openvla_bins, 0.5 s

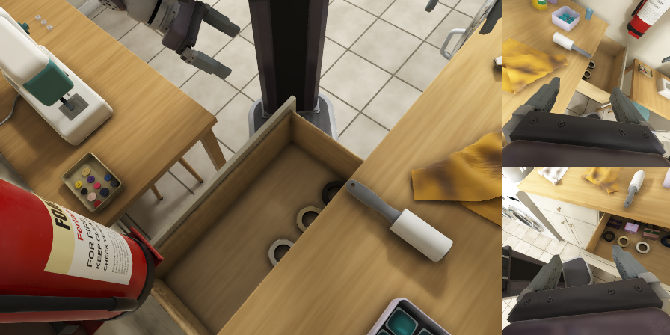R -47 -234 684, 81 32 49, -15 92 -36, 94. L 377 -275 616, -40 87 30, -89 -44 11, 94. Camera 1623, -11 -39 -91

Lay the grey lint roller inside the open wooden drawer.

129 133 142 128 128 128 255 130 134 141 128 128 128 255
